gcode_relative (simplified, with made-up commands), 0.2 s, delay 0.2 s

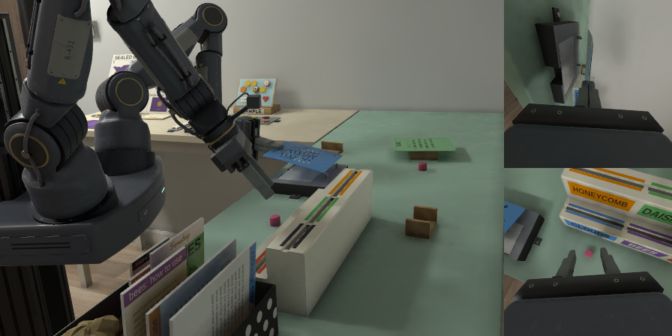R 435 -122 80, 57 3 -82, 6 -100 0, 46. L 450 142 84, 82 -55 -14, 13 -5 99, 0. Base. Camera 496 -1013 390, -9 95 -29, 99 8 -7

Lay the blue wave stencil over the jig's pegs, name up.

T2 G91 G1 X0.3 Y0.0 Z-6.7 A0.0 B0.0 C0.0 S0.0
